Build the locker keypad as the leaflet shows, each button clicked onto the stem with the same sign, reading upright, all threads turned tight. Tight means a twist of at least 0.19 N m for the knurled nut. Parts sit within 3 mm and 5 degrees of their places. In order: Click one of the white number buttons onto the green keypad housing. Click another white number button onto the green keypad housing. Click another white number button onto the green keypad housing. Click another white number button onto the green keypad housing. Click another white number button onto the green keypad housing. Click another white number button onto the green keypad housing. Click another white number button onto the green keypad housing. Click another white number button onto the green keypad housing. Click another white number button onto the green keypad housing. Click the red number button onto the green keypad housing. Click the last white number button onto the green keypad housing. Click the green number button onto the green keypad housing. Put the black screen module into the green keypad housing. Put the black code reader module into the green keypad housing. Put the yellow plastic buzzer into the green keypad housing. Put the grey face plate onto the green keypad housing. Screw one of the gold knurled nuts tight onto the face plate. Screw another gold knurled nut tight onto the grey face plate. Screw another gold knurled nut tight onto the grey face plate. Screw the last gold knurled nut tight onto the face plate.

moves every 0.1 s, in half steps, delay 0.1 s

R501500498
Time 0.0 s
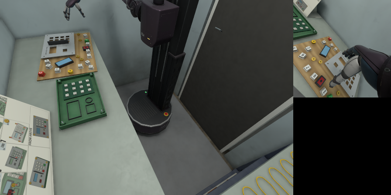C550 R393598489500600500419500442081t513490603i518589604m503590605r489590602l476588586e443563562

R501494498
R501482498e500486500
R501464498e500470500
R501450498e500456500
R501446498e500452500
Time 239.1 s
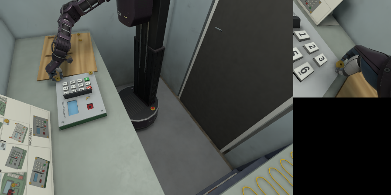C550 R379650402499600501423500437011t513524605i513557605m506537555r492535550l482534545e389591483

hold
R516498500498500494500t500503499i500496499
R540500495498500484500t499500500i500500501
R541500499498500484500t500497500i500501500
R515502510503500497500t500493500i501499499
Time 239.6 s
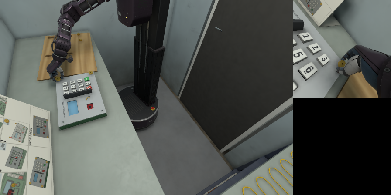C550 R383650402507600500423505437014t512525605i512564606m506537555r492535550l482534545e390592483

R485500527511500509500
R476500542518500512500t500497500
R465500531512500513500i499493499
R449500496495500520500i499489499e500496494
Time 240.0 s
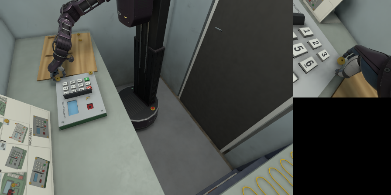C550 R379650407500600507423505437020t512519605i512566605m506537555r492535550l482534545e388590485

R459498464484500519500t500498500i500492499m500500501r500500501l500500501e510502483
R496498457483500505500t500499500i500497500m500499504r500500502e510504483
R524498460483500492500i500500501m500500505r500500503l500500502
R532498460482500488500m500500504l500500502
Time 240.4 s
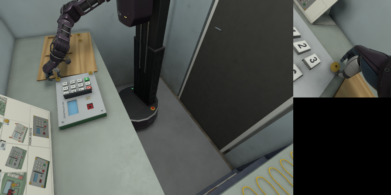C550 R375650401495600498423495437020t505516604i512559605m506537559r492535552l482534546e390591483

R540496472489500484500t508503500
R557498505504500478500t512509501r500500501l500500501
R544500531516500483500t508509500
R509500541516500498500t501502500m500500501r500499502l501500501
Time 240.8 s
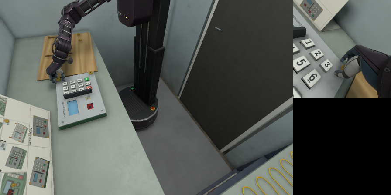C550 R384650400507600498423504437017t514519605i512560606m506537560r492535553l481534548e390592483

R478498539515500508500
R472498543518500512500m500500501e485482513
R460500534513502515500t499499500i499496499l500500501
R448500500496500522500i499489499
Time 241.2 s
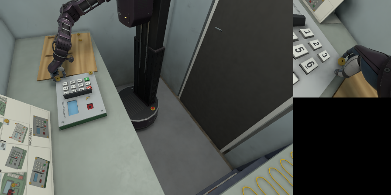C550 R379650407500600507423505437020t513519605i513566606m506537561r492534555l482534549e388590485

R460498468484500519500i499492499l500499501
R496500457485500504500i499499500
R524500460485500492500m500500501
R532498458482498488500
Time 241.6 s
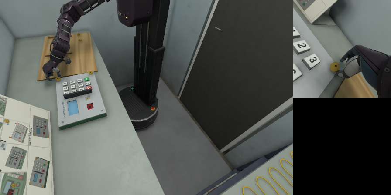C550 R375650401495600498423495437020t506515604i512559605m506537562r492534555l482533550e390591483

R540498472487500485500t508504500
R555498505504500478500t511509500e497498505
R545500533516500483500t506509499e487488514
R509498541518500497500t501502500r500500501
